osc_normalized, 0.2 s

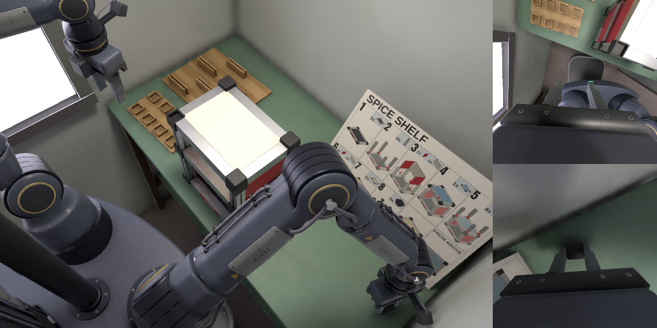R 370 -543 808, -10 -15 -98, -83 56 0, 32. L 301 168 1145, 0 0 -100, 0 -100 0, 48. Base. Camera 13 -394 1746, 43 31 -85, 59 -81 0

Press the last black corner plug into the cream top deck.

[-0.002, 0.056, 0.076, 0.001, 0.000, 0.091, 1.00, 0.000, 0.000, 0.000, 0.000, 0.000, 0.000, 0.12, 0.000, 0.000, 0.000]
